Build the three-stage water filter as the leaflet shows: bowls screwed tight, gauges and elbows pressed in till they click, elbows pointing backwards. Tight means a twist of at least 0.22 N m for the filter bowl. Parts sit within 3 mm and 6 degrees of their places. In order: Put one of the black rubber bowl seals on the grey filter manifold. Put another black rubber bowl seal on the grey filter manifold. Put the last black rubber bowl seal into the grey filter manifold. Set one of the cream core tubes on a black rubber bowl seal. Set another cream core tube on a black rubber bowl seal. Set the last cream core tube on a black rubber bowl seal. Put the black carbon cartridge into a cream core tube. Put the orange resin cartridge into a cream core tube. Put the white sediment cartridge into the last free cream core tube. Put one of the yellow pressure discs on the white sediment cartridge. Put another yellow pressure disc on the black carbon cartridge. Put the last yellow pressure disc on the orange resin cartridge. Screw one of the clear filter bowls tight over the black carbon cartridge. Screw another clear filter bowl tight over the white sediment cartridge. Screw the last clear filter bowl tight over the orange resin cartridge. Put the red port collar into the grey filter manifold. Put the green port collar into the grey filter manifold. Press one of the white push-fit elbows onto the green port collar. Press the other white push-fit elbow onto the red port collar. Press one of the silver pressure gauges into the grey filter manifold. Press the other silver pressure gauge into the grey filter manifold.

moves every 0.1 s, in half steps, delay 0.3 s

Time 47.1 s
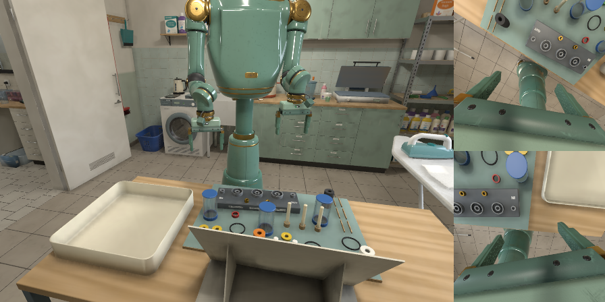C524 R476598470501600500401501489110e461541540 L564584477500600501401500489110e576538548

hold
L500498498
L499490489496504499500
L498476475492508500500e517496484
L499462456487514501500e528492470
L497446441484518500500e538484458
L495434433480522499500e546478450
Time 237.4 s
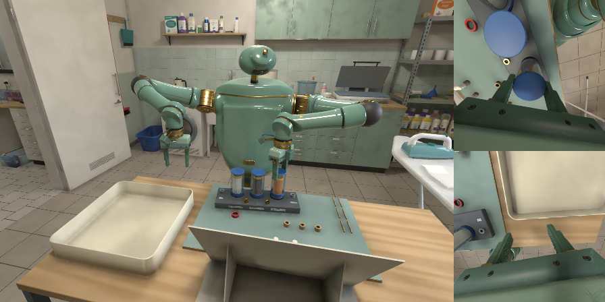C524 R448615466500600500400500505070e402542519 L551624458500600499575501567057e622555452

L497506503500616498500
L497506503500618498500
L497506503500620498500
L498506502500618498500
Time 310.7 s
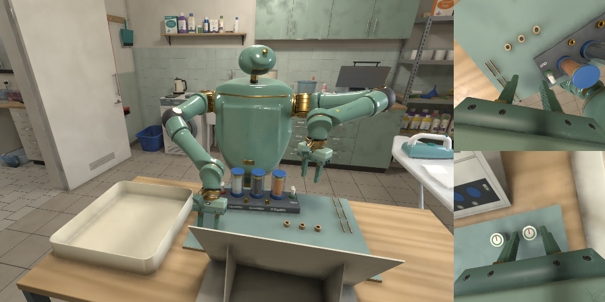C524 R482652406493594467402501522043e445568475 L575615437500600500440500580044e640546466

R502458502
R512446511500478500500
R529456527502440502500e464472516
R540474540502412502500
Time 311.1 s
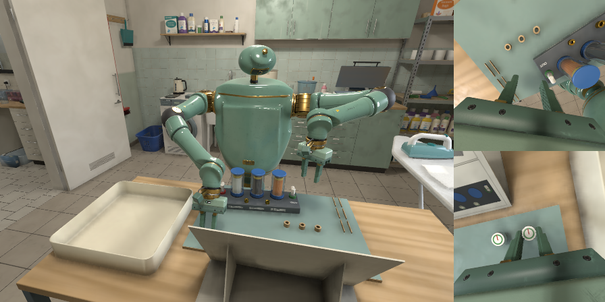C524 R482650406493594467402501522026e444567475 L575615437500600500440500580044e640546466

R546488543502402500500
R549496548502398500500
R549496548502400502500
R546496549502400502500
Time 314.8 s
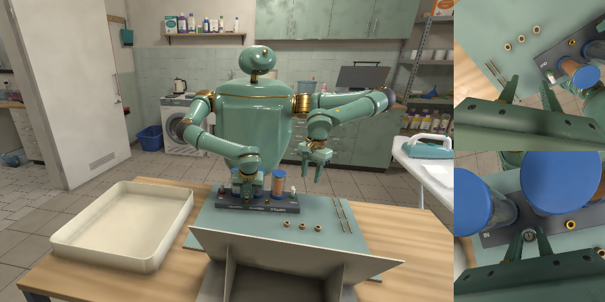C524 R518641450503594534599501488027e458578472 L575615437500600500440500580044e640546466

R500498500
hold
hold
hold
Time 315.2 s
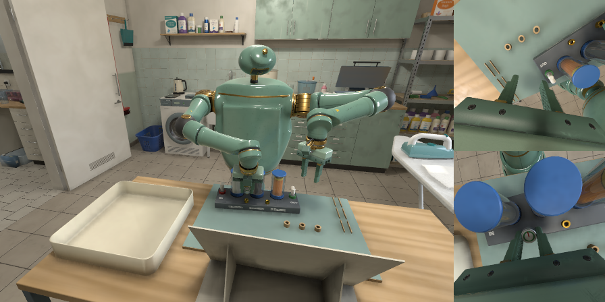C524 R518636450503594534599501488027e458574472 L575615437500600500440500580044e640546466

R499512496494500501500
R499522494489500502500
R499522496489500502500
R500518498
R500514500
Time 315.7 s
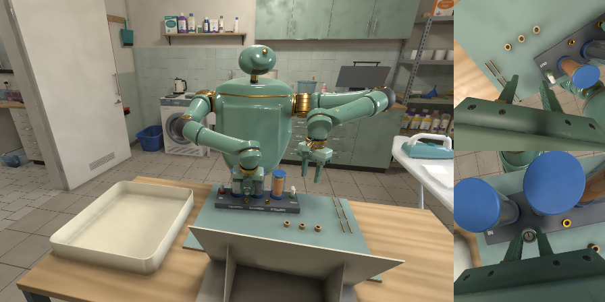C524 R518638450503595531599501488027e457575472 L575615437500600500440500580044e640546466

R500510500
R500508500498500500500
R500506502
hold
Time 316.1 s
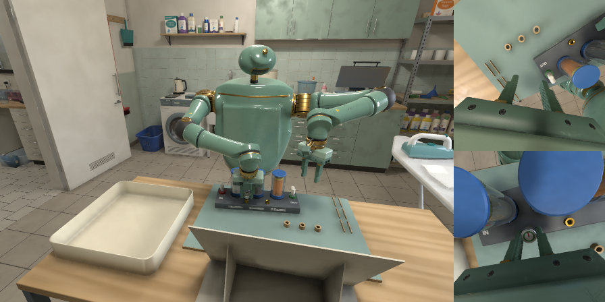C524 R518642449502596528599501488027e457577472 L575615437500600500440500580044e640546466

hold
hold
hold
R502502500
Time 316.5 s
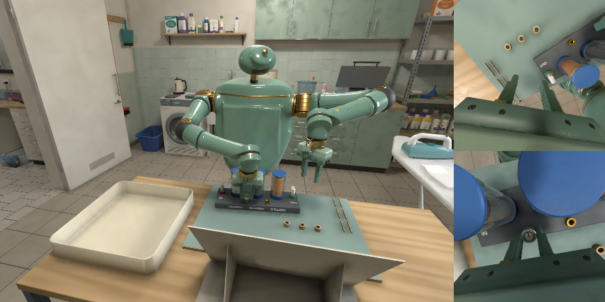C524 R518643449502596527599501488027e457578473 L575615437500600500440500580044e640546466

R502506500
R502506502
R502504502
R502504500
hold
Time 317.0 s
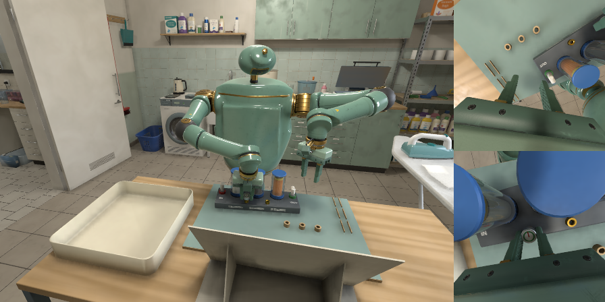C524 R518643449502596527599501488027e457579473 L575615438500600500440500580044e640546466

hold
hold
R502502500500500500514
hold
hold
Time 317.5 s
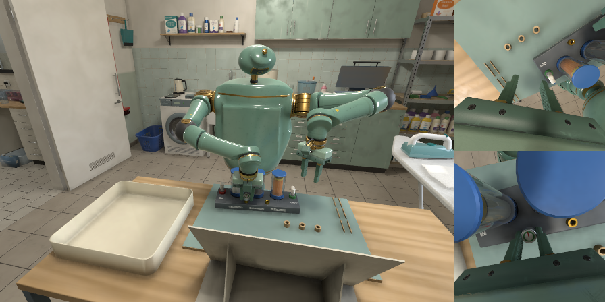C524 R518644449502596527599501488027e457579473 L575615438500600500440500580044e640546466

hold
hold
hold
hold
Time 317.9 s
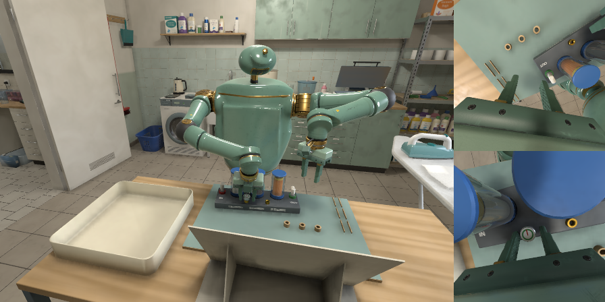C524 R519644449502596527599501488041e458579473 L575615437500600500440500580044e640546466

R499496506511500498500
R498494510517500498500
R500496508513500499500
hold
hold
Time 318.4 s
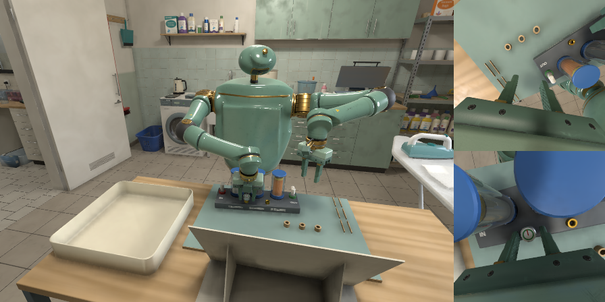C524 R518644450503595530599501488041e458579473 L575615438500600500440500580044e640546466

hold
R500500500500500500477
hold
hold
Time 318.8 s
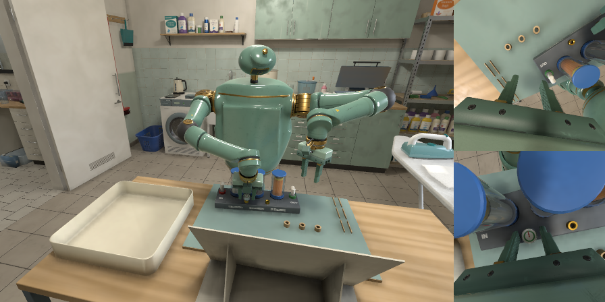C524 R518643451503593536599501489041e459579472 L575615437500600500440500580044e640546466

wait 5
R500500502
R500502502
hold
hold
R500508502
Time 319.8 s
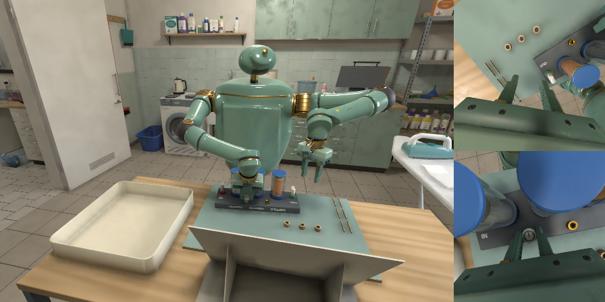C524 R518644451503593536599501489027e459579472 L575615437500600500440500580044e640546466

R498512502
R498516502
R498518502
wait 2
R500514502
